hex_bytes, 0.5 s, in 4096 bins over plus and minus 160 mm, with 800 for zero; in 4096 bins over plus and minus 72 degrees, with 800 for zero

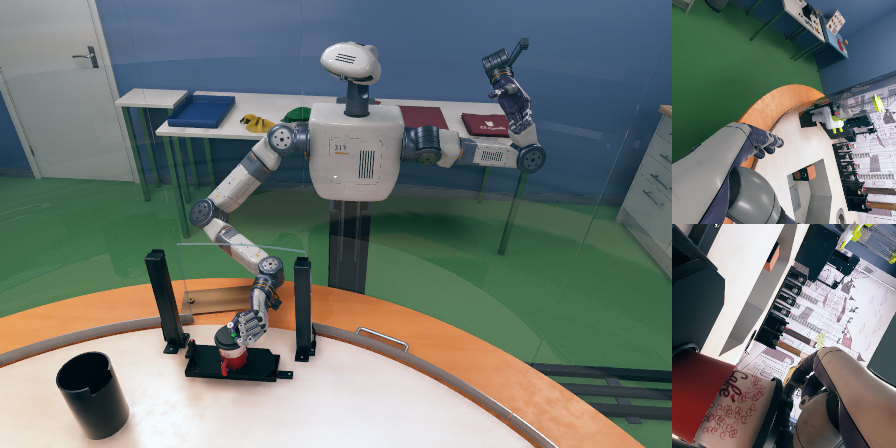R -242 868 762, -76 21 -61, 62 -5 -78, 1, tips 17 34 106, 19 56 108, 6 45 63, -10 43 56, -22 41 51. L 468 393 1142, -53 12 -84, -76 -51 40, 96, tips 15 12 123, 21 -106 124, 4 -106 125, -13 -107 122, -28 -104 102. Base. Camera 1823, 1 56 83, 100 -2 0

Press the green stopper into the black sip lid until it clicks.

8008008008017FC7FBFFF7DD79882B7EB86783C800800800800800800800800800800800800800800800000800800800800800800800800800800800800800800800800800800
